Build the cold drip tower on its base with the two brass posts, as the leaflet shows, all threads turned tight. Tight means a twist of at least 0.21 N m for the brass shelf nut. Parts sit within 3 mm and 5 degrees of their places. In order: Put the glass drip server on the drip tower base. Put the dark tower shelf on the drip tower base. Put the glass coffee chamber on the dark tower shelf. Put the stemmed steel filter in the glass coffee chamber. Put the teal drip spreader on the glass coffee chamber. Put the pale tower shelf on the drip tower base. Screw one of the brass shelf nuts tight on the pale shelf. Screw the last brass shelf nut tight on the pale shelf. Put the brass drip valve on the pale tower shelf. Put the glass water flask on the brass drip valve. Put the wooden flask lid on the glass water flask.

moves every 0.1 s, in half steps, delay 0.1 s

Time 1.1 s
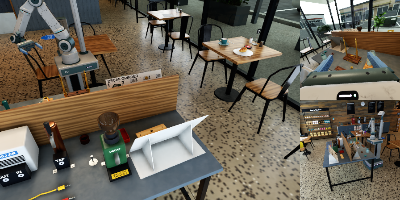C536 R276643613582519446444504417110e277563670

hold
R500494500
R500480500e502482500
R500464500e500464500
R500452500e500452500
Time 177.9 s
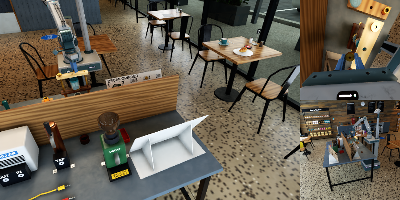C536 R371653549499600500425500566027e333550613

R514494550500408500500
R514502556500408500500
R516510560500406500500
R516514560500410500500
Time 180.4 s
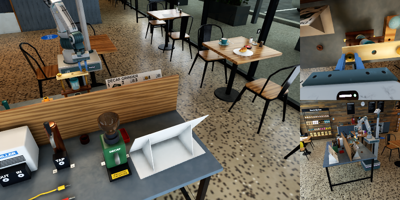C536 R379662565499600500404499472027e333549616

R500506500500616500500
R500506500500616500500
R500506500500616500500
R500506500500618500500
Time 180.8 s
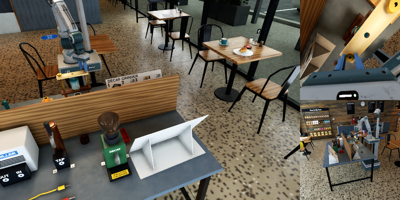C536 R379662565499600500414499550027e336548618

R500506500500618500500
R500506500500616500500
R500506500500616500500
R500506500500616500500
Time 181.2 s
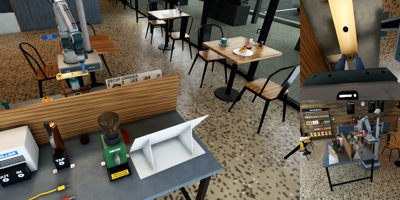C536 R379662565499600500477500597027e338548620

R500506500500618500500
R500506500500618500500
R500506500500616500500
R500506500500616500500
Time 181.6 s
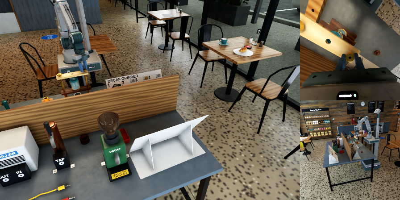C536 R379662565499600500556501583027e341548621

R500506500500616500500
R500506500500616500500
R500504500500616500500
R500504500500618500500
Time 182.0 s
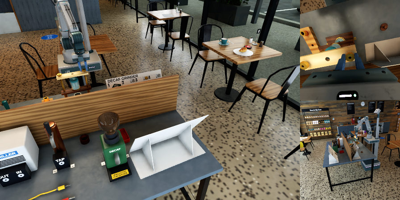C536 R379662565499600500599501517027e343548623

R500504500500618500500
R500504500500616500500
R500504500500616500500
R500504500500616498500
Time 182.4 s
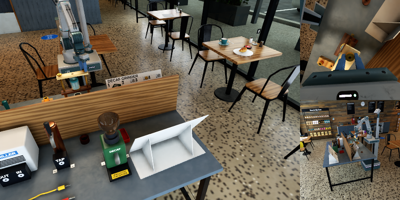C536 R379662565499600500580501439027e344548624

R500504500500618498500
R500504500500618500500
R500504500500616500500
R500504500500616500500
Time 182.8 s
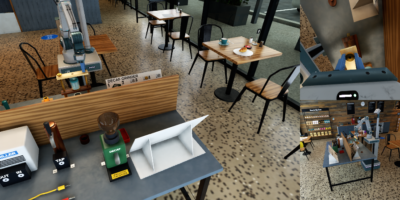C536 R379662565499600500510500401027e346548625

R500504500500616500500
R500504498500616500500
R500504498500610500500
R500504498500572500500
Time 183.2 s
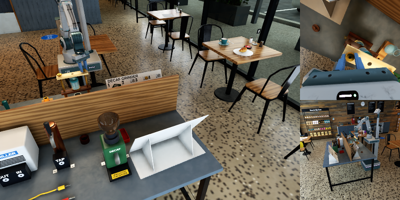C536 R379662565499600500435500424027e348548626

R500504498500530500500
hold
hold
R500504498500500500511
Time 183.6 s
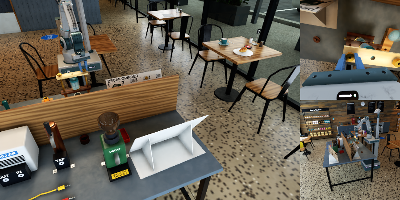C536 R379662566499600500420500440027e349548626

hold
hold
hold
R500500502500492500500
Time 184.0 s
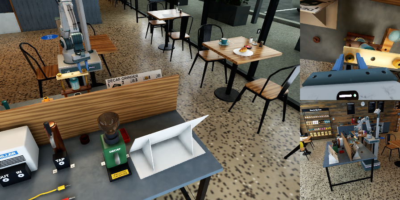C536 R379663565499600500420499440038e349548626

R500500502500454500500
R500500500500412500500
R500498500500388500500
R500498500500382500500
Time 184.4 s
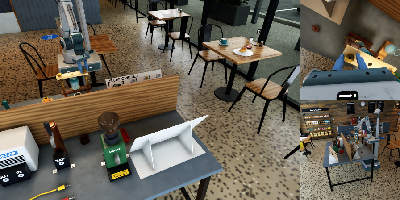C536 R379663565499600500450500413038e348548625

R500500500500382500500
R498500500500382500500
R500500500500382500500
R500500500500382500500
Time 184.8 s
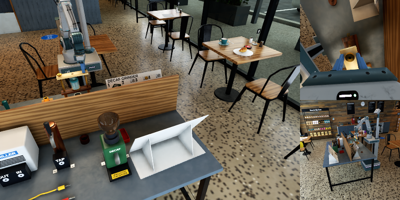C536 R379662565499600500531500405038e346548625

R500500500500382500500e484500490
R500500500502382500500
R498500500502382500500
R500500500500382500500
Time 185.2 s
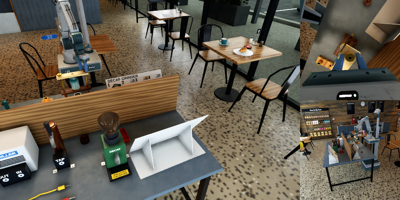C536 R379662565499600500592501460038e344548623

R500500500500384500500
R500500500500382500500
R500500500500382500500
R500500500500382500500
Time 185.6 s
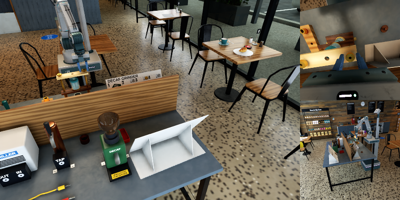C536 R379662565499600500591501541038e342548622

R500500500500382500500
R500500500500382500500
R500500500500382500500
R500500500500382500500
